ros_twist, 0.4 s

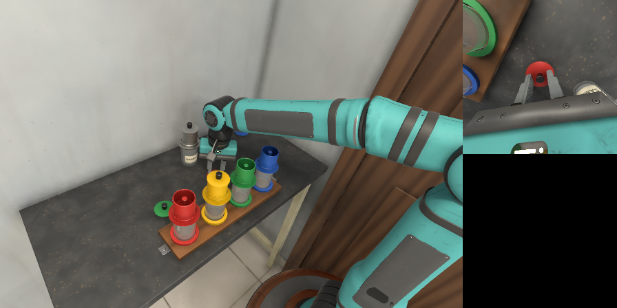R 552 164 25, 0 0 -100, 50 87 0, 28. Camera 32 492 613, 62 -46 -63, -51 -85 12

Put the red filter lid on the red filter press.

twist: {linear: {x: 0.000, y: 0.001, z: 0.005}, angular: {x: 0.00, y: 0.00, z: -0.01}}
gripper: {position: 0.000}
